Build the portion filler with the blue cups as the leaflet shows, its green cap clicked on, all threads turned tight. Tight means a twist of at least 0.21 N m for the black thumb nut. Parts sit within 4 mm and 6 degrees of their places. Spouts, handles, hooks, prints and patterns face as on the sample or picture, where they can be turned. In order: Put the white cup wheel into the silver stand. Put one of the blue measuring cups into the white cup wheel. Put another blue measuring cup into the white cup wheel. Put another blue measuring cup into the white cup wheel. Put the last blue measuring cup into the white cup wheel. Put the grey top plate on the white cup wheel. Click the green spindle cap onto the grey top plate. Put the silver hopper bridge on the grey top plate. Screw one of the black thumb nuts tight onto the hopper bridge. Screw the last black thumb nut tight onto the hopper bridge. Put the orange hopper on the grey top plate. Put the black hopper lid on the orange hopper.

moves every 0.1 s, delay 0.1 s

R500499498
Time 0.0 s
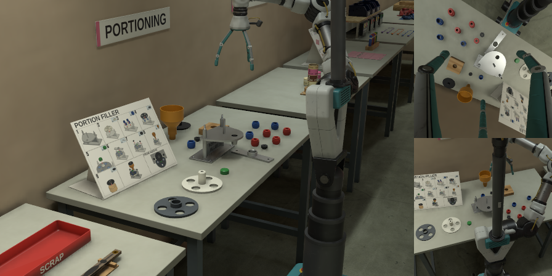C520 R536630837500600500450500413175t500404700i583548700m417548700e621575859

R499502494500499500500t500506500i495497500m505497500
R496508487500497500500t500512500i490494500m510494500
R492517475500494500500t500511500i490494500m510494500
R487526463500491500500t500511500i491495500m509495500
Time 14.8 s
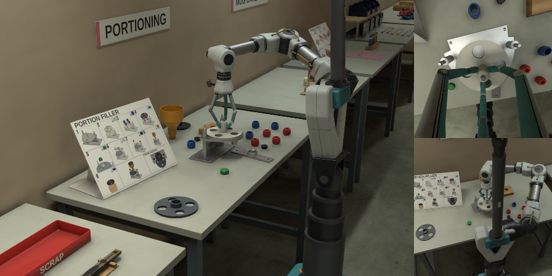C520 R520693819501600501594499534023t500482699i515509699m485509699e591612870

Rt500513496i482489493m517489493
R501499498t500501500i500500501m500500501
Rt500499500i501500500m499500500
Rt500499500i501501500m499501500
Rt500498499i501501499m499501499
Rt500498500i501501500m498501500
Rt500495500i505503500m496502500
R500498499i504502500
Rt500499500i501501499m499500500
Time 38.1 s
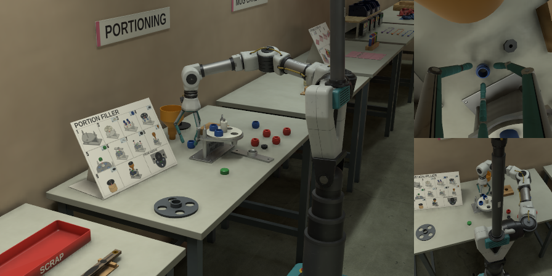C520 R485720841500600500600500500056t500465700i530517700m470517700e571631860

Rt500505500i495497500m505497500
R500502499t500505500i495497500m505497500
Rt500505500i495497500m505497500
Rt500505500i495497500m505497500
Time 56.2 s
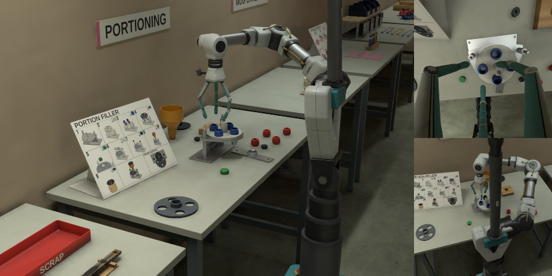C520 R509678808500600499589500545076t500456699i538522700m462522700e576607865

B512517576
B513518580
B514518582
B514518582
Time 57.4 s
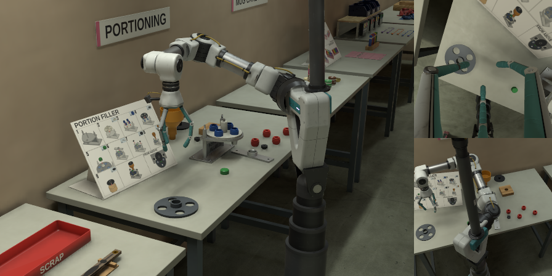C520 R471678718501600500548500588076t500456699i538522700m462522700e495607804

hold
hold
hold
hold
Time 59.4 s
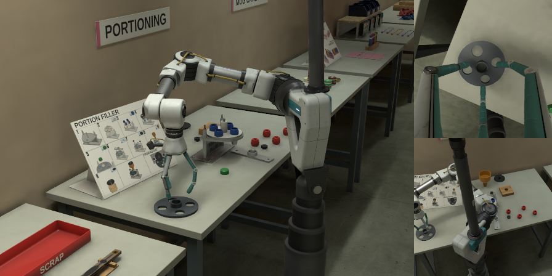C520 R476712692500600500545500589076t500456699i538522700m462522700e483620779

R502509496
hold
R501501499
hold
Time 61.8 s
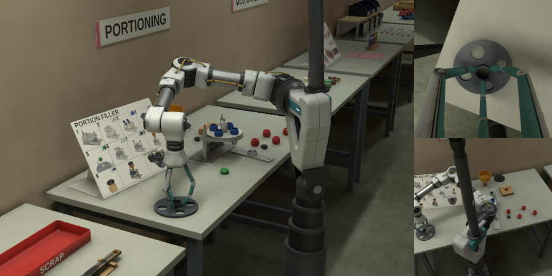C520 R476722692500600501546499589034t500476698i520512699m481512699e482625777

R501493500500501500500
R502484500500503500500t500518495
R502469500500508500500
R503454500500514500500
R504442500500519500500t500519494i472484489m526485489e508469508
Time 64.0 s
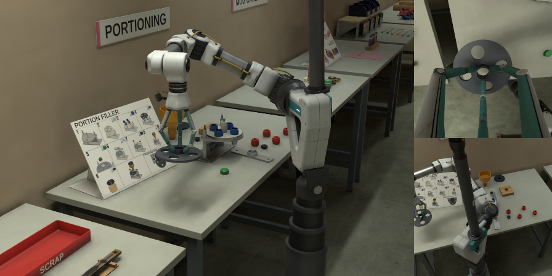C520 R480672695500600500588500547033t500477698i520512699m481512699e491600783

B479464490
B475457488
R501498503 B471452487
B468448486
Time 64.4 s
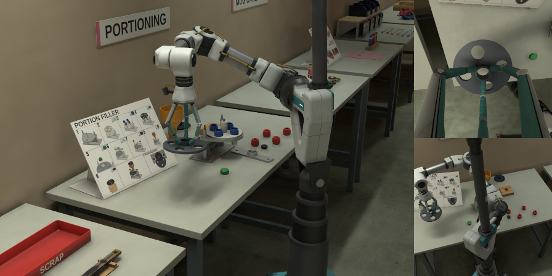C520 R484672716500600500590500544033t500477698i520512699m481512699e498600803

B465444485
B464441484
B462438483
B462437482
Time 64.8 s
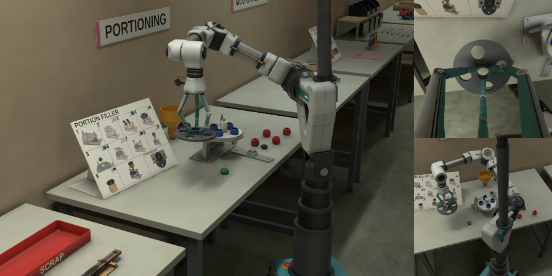C520 R493672747500600500591500540033t500477698i520512699m481512699e510600831

B462438483
Rt500525492i465479484m535481484 B463440483
B464442484
B466445485
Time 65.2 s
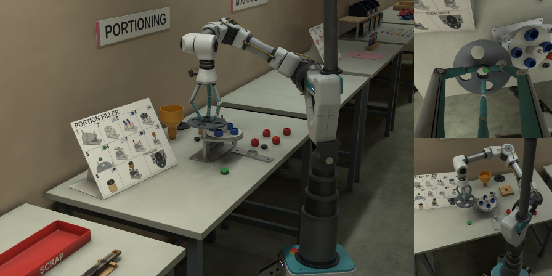C520 R504672782500600499593500536033t500477698i520512699m481512699e525600864

B469450486
B473456488
B477462490
B482469492
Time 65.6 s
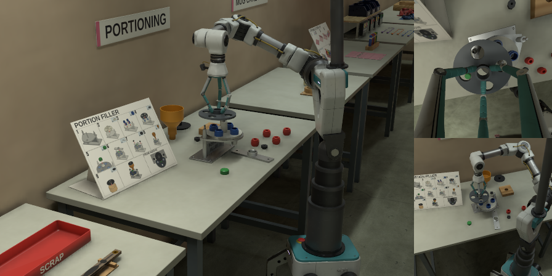C520 R514672808500600499595500532033t500477698i521512699m481512699e539600889

B487477493
B491486495
B496494498
Ri463480484m534480484
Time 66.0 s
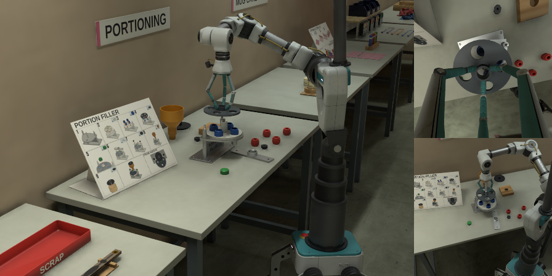C520 R519672819500600499595500531033t500477698i521512699m481512699e546600901

hold
hold
hold
hold
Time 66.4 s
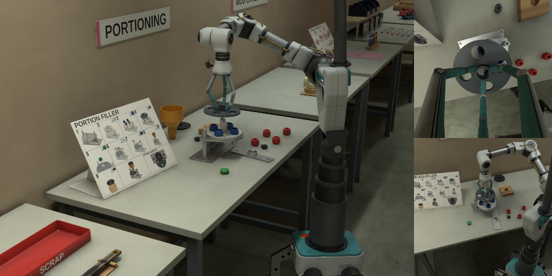C520 R518672817500600500595500531033t500477698i520512699m481512699e546600901

hold
hold
hold
hold
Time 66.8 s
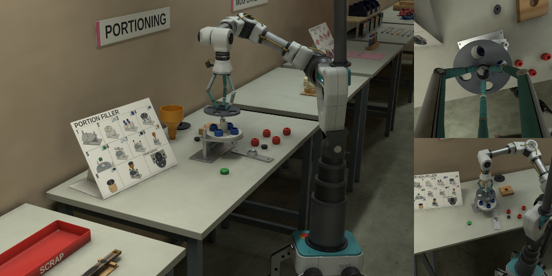C520 R518672818500600500595500531033t500477698i520512699m481512699e546600903

R505505500
R508512501
R509516502
R507516501501501500500
R504511500
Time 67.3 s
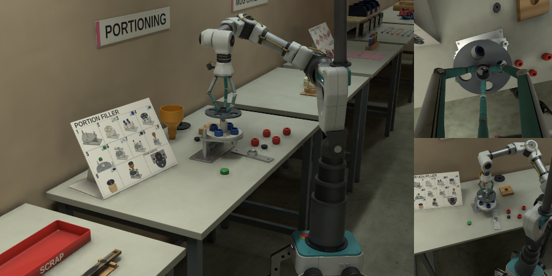C520 R520676819500600500595500531033t500477698i520512699m481512699e546601904

R502507499
hold
hold
hold
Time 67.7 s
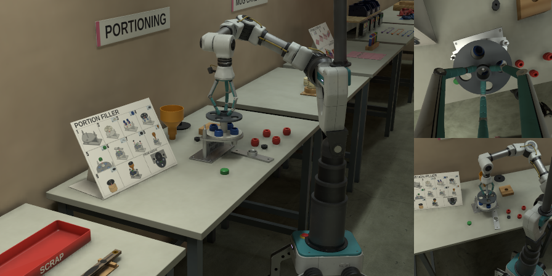C520 R521679819500600500595500530033t500477698i520512699m481512699e545602904

hold
R501499499
R500501498501500498500
R500503498
R500505498
R501506499
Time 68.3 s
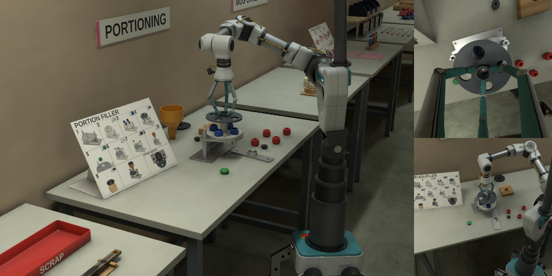C520 R520680819502600501595498530033t500477698i520512699m481512699e545603903

R502506499
R502506499
R501506499
R501506499
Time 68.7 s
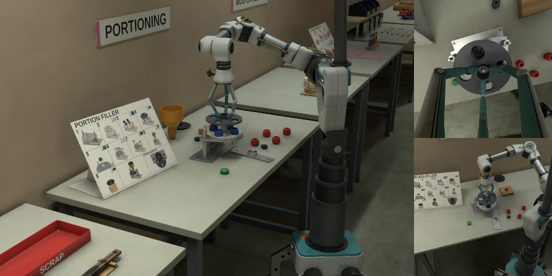C520 R520682819502600501595498530033t500477698i520512699m481512699e544604903

R501506499
R501506499t500524493m535481484
R501506499
R501506499
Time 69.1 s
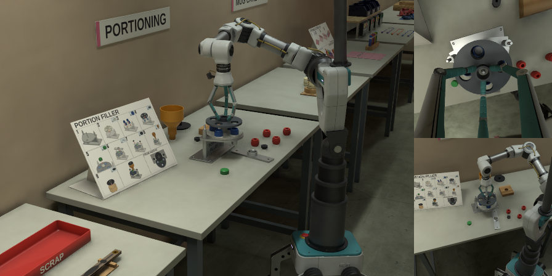C520 R520685819502600501595498530033t500477698i520512699m481512699e544605903

R501506499
R501506499
R501506499
R502506499
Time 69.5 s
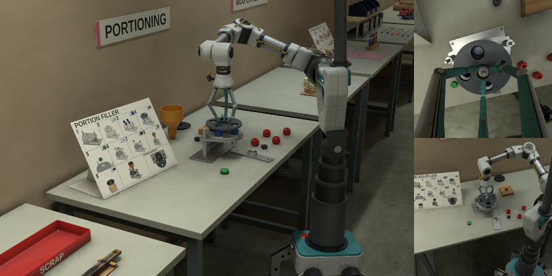C520 R520687819502600501595498530033t500477698i520512699m481512699e543606903

R502506499
R502506499
R501506499
R501506499
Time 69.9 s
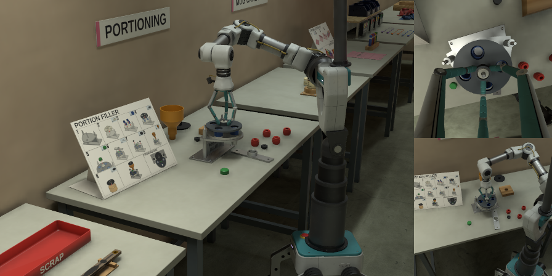C520 R520689819502600501595498530033t500477698i520512699m481512699e543607903

R501506499
R501504499
R501502499
hold
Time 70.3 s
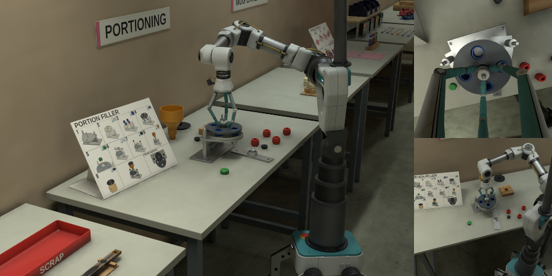C520 R520691819502600501595498530033t500477698i520512699m481512699e542608903

hold
Rt500512497i481489494m518490494
Rt500499500i500500501m500500501
Ri501500500m499500500
Rt500499500i501501500m499501500
Rt500499500i501501499m499501499
Rt500498500i502501500m498501500
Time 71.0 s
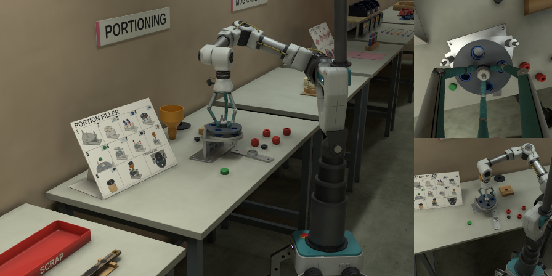C520 R520692819502600501595498530039t500475699i523514700m479513699e542608903

Rt500494500i505503500m494503500
Rt500493501i505503500m493503500
Rt500493501i505502500m493503500
R501494499t500493501i503502500m495502500
R501485499t500493501i501501500m499501500
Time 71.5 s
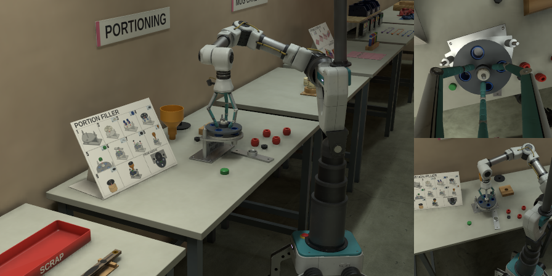C520 R520692819502600501595498530052t500469699i528516699m472516699e542608903

R501472497
R501458492t500502500m501499500e506481494
R502459478t500504500m501499500e503480482
R501473460e496486463
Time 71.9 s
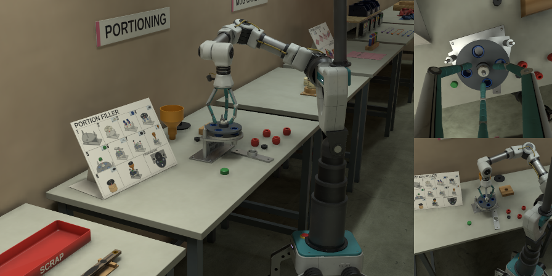C520 R520685818502600501595498530057t500463700i529517699m470517699e543605902

R502494444500499500500e490496451
R501511436
R501522435
R501529437500500501500
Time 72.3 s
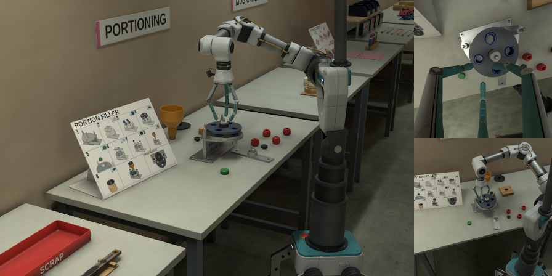C520 R520680804502600501595497530055t500466700i529517699m471517699e541602888

R501535441499500502500
R502540444
R502545449
R502550454
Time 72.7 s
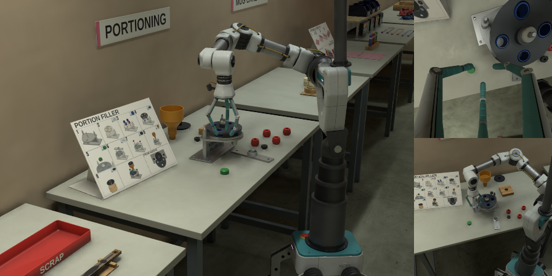C520 R520690784502600501595498530055t500466700i529517699m471517699e538608870

R501554463
R502555473499500501500
R501548482
R502536490
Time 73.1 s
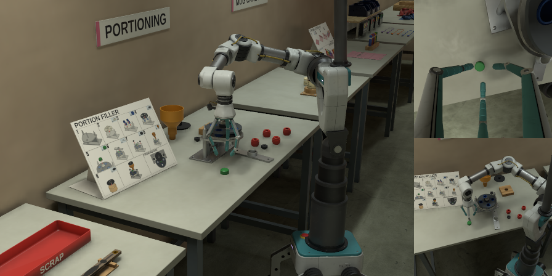C520 R520709771501600501595499531055t500466700i529517699m471517699e536620855

R501523496
R501513498
hold
hold
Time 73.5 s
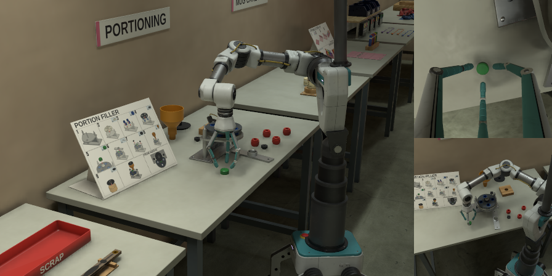C520 R520717769501600500595499531055t500466700i529517699m471517699e536623854

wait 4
R501500500
hold
hold
R500506500t500505500i496497500m504498500
R500512500500500501500t500508498i491494498m508495498
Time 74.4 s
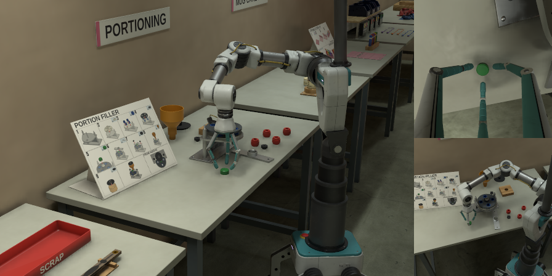C520 R520718769501600500595499531055t500466700i529517699m471517699e536624854

R501516500t500502500i499499500m501500500
R501515499t500504499i496497499m504498499
R502510499t500499501i502501501m499501501
Rm499500501
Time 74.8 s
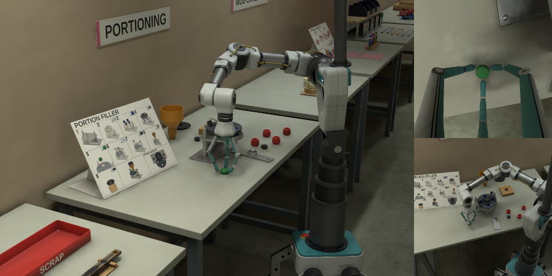C520 R520723769500600500595500531041t500473699i523513699m477514698e535626854

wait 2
R501499499
hold
Rt500506500i496498500m504498500
hold
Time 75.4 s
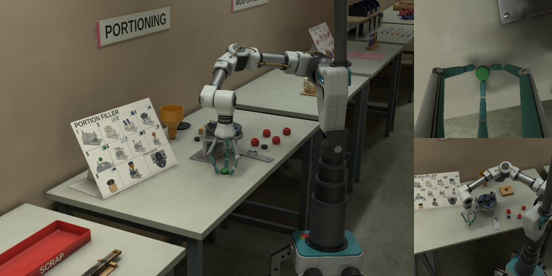C520 R520724769500600500595500531044t500472700i525514699m475514699e535627854

Rt500506500i496498500m504498500
Rt500506500i496498500m504498500
Rt500506500i496498500m504497500
Rt500502499i499499499m501499499
Rt500507497i491494497m509494497
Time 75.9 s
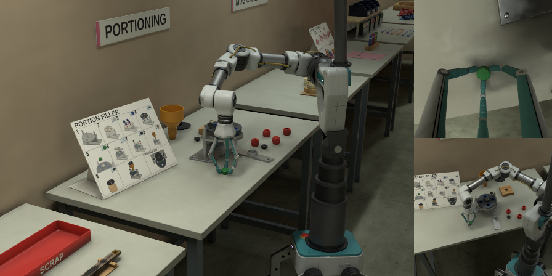C520 R520724769500600500595500531033t500480700i520512700m479513700e535627854

Rt500513495i483490494m517490494
Rt500517494i479488492m522487492
hold
hold
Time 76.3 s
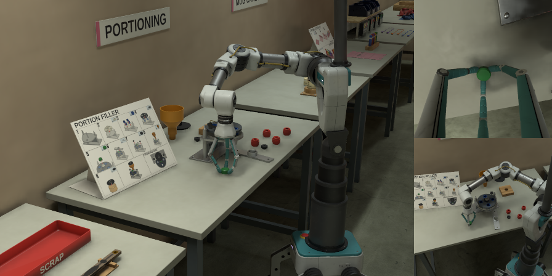C520 R520724769500600500595500531029t500482698i518511699m481512699e535627854

hold
R501488500
R501476501
R501457506e503474509
R502445512
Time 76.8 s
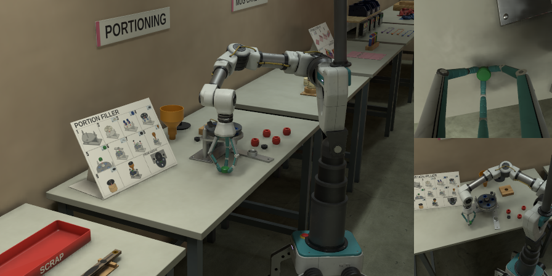C520 R520720769500600500595500531028t500482698i518511699m481512699e536623855

R501437523
R501436532
R501439542
R501443549
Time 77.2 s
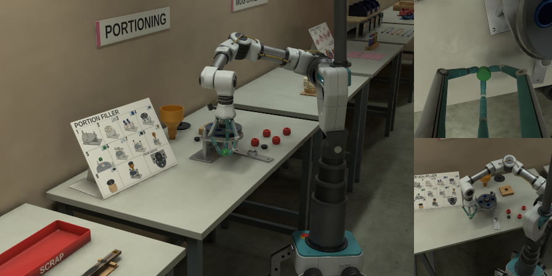C520 R520703775499600500595501531028t500482698i518511699m481512699e537614862

R501448555
R501452559t500514496i480489493
R502457562
R501463563
